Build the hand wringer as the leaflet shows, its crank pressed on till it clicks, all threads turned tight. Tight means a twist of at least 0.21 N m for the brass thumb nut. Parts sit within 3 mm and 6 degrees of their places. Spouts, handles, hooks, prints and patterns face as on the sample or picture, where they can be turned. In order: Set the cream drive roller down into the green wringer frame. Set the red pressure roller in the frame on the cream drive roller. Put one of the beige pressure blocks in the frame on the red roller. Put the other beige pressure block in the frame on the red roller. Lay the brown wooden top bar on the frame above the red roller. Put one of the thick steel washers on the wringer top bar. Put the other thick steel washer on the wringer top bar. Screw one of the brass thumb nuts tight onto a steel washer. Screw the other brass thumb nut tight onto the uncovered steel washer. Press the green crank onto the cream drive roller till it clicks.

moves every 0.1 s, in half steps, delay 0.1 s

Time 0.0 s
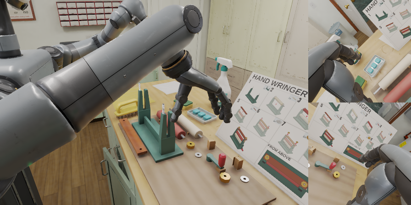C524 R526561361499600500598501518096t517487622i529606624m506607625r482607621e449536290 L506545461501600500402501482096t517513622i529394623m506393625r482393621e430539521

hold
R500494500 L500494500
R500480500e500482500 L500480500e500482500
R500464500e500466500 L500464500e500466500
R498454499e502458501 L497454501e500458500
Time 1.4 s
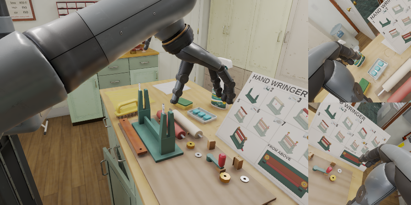C524 R526548361499600500598501518096t517487622i529606623m506607625r482607621e448523290 L506533461501600500402500482096t517513622i529394623m506393625r482393621e430527521

R498502505504500502500 L500500500
R495506515511502505500
R492508527517502510500
R487510543525502513500e509506504
R482508564535502516500e509504504
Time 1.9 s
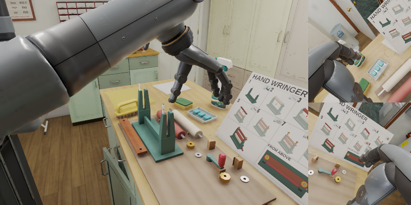C524 R525549365495600507598503517096t517487622i529606623m506607625r482607621e449524290 L506533461501600500402501482096t517513622i529394623m506393625r482393621e430527521

R477502586546504519500e513512506
R468492604558506526500e519520511
R462480619568506533500e519522511
R460464622576510541500e522528514
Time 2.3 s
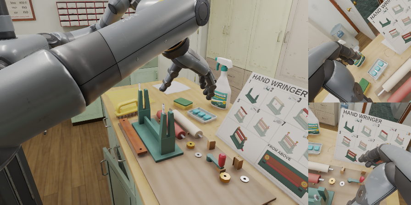C524 R519549384482590540598513517096t517487622i529606623m506607625r482607621e452527292 L506533461501600500402501482096t517513622i529394623m506393625r482393621e430526521

R459448620582516552500e522536514
R462434612587520565500e522536514
R475420599590522578500e522542519
R495412579590526591500e523542521
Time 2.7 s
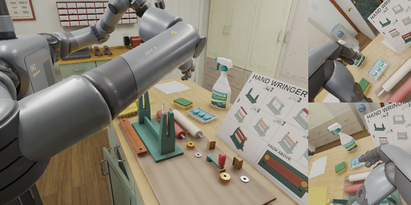C524 R510537411464541584590538520096t517487622i529606623m506607625r482607621e457533295 L506533461501600500402500482096t517513622i529394623m506393625r482393621e430526521

R518418557588528606500e521546522
R544434538587530618500e521550527
R570460520582530629500e518550528
R589492507578530638500
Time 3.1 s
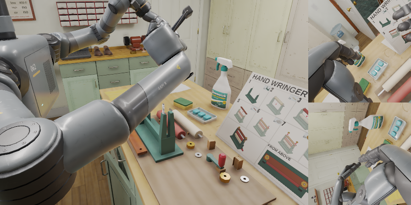C524 R515517425486457589551574544096t517487622i529606623m506607625r482607621e462543300 L506533461501600500402501482096t517513622i529394623m506393625r482393621e430526521

R599504494575532639500
R597500485571532631500
R584494479568528621500
R571500479568526616500
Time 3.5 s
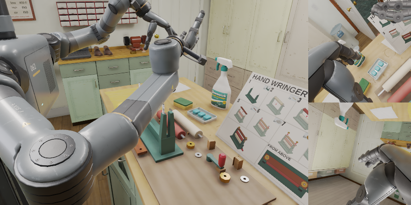C524 R538515423562440550492559580096t517487622i529606623m506607625r482607621e466550307 L506533461501600500402500482096t517513622i529394623m506393625r482393621e430526521

R556514483566526611500e523492528
R540528489563526608500e523486528
R524540495562526605500e519490526
R508548501558528601500e518494528
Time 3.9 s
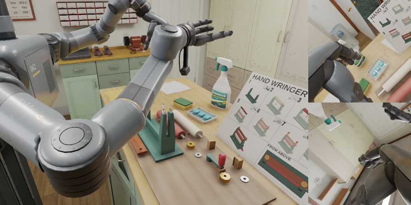C524 R552520418599496515485499599096t517487622i529606623m506607625r482607621e471549313 L506533461501600500402501482096t517513622i529394623m506393625r482393621e430526521

R500556504551532596500e520492533
R498566505545538590500e519496535
R494572504536542584500e518498537
R488570503531542578500e517498536
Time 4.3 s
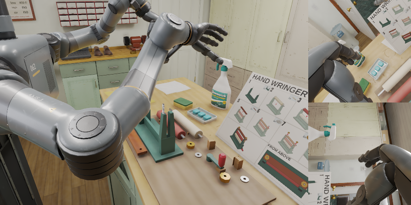C524 R553535418580560503525462589096t517487622i529606623m506607625r482607621e475548320 L506533461501600500402501482096t517513622i529394623m506393625r482393621e430526521

R479564504525542571500e514500533
R472556503520542562500e513498530
R471546502514538552500e511498529
R471538502510534546500e510496526
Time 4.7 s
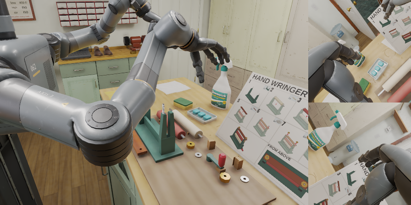C524 R547551419538592500569472566096t517487622i529606623m506607625r482607621e478548327 L506533461501600500402500482096t517513622i529394623m506393625r482393621e430526521

R472530503507530538500e509496524
R475524502504526530500e506500520
R479518502503522523500e505498518
R484512502501516518500e504494511
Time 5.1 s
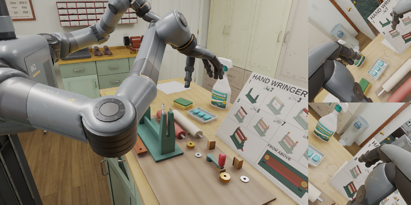C524 R540558419509600500588492546096t517487622i529606623m506607625r482607621e480548332 L506533461501600500402500482096t517513622i529394623m506393625r482393621e430526521

R489508500500510511500e503498508
R496502500500504504500
hold
R500500500
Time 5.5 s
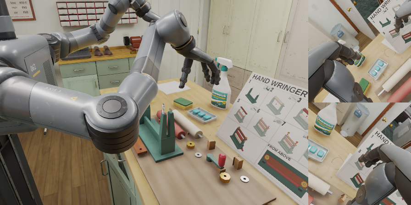C524 R537560419500600500592500539096t517487622i529606623m506607625r482607621e481548334 L506533461501600500402501482096t517513622i529394623m506393625r482393621e430526521

hold
hold
R499510506t500505501i499495501m500494500r500495500 L500500509
R498522514t500511502i499489501m500489500r501489500 L502500521
R496540529t500511501i499489501m500488500r501488500 L502500538
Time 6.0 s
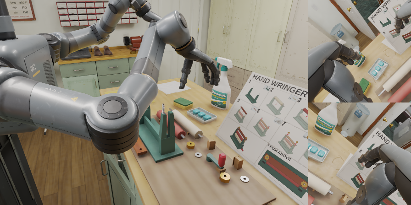C524 R537562420500600500592500539096t517490623i529602624m506603625r482603621e481548334 L506533463501600500402501482096t517513622i529394623m506393625r482393621e429526521

R495556540t500512500i499488500m500488500r501489500 L503500556
R494572552t500511500i499488500m500488500r501488500 L503500576
R493580558t500512500i499489500m500488500r501488500 L503500585
R492586558t500507500i499490500m500489500r501488500 L504498579
